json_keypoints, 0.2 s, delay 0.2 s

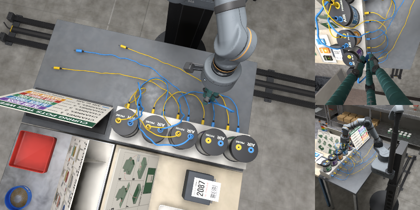R 554 92 309, 19 7 -98, -77 -61 -20, 17. Base. Camera 769 -69 1058, -20 -1 -98, -19 98 3
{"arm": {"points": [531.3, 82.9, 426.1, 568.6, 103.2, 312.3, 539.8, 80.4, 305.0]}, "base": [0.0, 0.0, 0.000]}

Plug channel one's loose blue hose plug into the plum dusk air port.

{"arm": {"points": [582.0, 126.5, 419.0, 631.7, 158.6, 314.1, 616.8, 148.2, 305.8]}, "base": [0.0, -0.1, 0.000]}
